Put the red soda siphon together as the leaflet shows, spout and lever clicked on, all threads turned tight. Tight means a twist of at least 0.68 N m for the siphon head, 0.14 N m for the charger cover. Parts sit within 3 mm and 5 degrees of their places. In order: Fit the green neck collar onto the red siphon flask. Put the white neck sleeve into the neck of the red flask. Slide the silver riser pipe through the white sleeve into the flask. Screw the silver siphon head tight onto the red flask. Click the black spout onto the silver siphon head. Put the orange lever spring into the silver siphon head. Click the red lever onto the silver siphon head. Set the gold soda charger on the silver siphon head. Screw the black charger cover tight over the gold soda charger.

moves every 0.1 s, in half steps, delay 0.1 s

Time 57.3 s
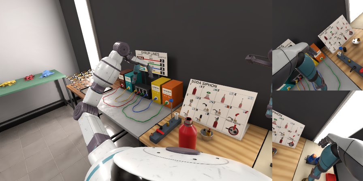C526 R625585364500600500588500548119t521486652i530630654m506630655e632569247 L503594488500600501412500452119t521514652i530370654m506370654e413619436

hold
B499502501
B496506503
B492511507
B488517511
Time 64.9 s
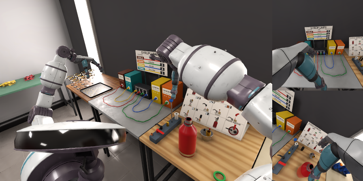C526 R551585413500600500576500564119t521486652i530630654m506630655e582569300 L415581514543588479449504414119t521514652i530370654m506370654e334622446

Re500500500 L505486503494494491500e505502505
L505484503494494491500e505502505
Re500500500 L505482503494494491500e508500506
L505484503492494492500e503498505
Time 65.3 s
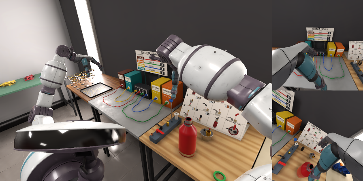C526 R551585413500600500576500564119t521486652i530630654m506630655e582570300 L417578514549584476453503412119t521514652i530370654m506370654e335622446

L504482501494494491500e503498505
L502486501494494491500e502502501
L503482503494494491500e503498503
L503482503492494492500e503498505
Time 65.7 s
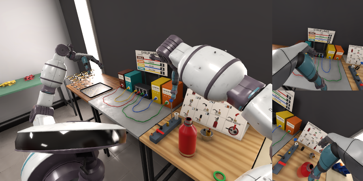C526 R551585413500600500576500564119t521486652i530630654m506630655e582570300 L418574515555580474456501410119t521514652i530370654m506370654e336621447

L502482501492494492500
L502484501492494492500
L502484501494494491500
Re500500500 L500482502494494491500e505500505
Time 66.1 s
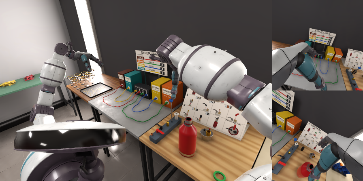C526 R551585413500600500576500564119t521486652i530630654m506630655e582570300 L419571515560575472460498408119t521514652i530370654m506370654e336620447

L500482502494494491500e507502502
Re500500500 L503480503492494492500e505498505
L505486503492494492500
L509488502494496493500
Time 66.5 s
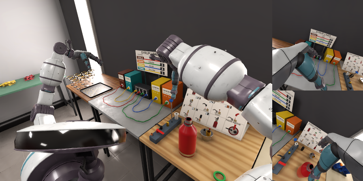C526 R551585413500600500576500564119t521486652i530630654m506630655e582569300 L419567516565570471464495407119t521514652i530370654m506370654e337620448

Re500500500 L515498502495498495500e505502505
L521502501e508506506
Re500498498 L531510500e516512513
Re500500498 L544518501499502502500e517510512
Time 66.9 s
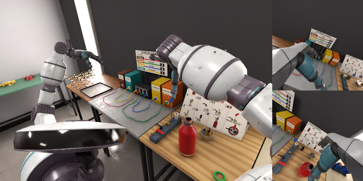C526 R551585413500600500576500564119t521486652i530630654m506630655e582569300 L422566516568567470465494407119t521514652i530370654m506370654e339620449

L553526499501506504500e520512516
L561530495503508505500
L570534493504510507500e525512518
L576534489506512509500e525508518
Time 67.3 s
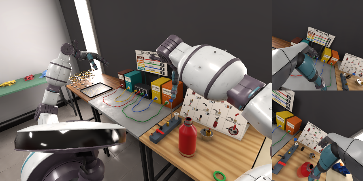C526 R551585413500600500576500564119t521486652i530630654m506630655e582569300 L433572515564570468461493408119t521514652i530370654m506370654e343623452

L579534484506512509500e527508518
L578534481506512509500e527506518
L578532481508514508500e527500518
L575528477509514510500e527498516
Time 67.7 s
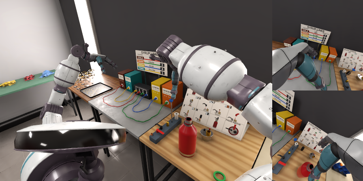C526 R551585413500600500576500564119t521486652i530630654m506630655e582569300 L449579511557575466454495411119t521514652i530370654m506370654e349623456

L576526473509514510500e527494516
L575524471508512508500e526496514
L571524470510512508500e526496514
L568524468510514508500e526492514
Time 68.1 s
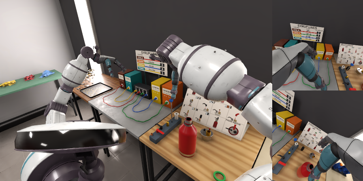C526 R551585413500600500576500564119t521486652i530630654m506630655e582569300 L463585505548581466446497416119t521514652i530370654m506370654e356623459

L566522467511514510500e524488513
L565520465511512510500e531486515
L564518466510512508500e526486512
L559516465510512508500e523482511
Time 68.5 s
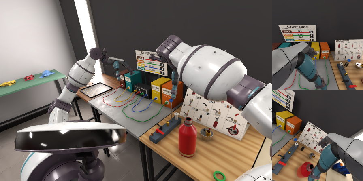C526 R551585413500600500576500564119t521486652i530630654m506630655e581569300 L476589499539587468438499421119t521514652i530370654m506370654e361620462

L555516464510512508500e521478509
L551516465511512510500e525480510
L549516465511512510500e523482509
L547516466510512508500e521482509
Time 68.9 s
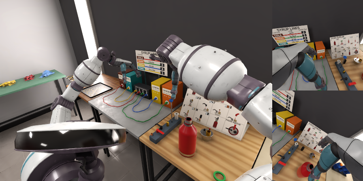C526 R551585413500600500576500564119t521486652i530630654m506630655e582569300 L487593491530591472432500427119t521514652i530370654m506370654e367616464

Re500502500 L543516465510510508500e518480506
L539516467510510508500e519480503
L537514468510510508500e519478503
L533514469510510508500e515476502
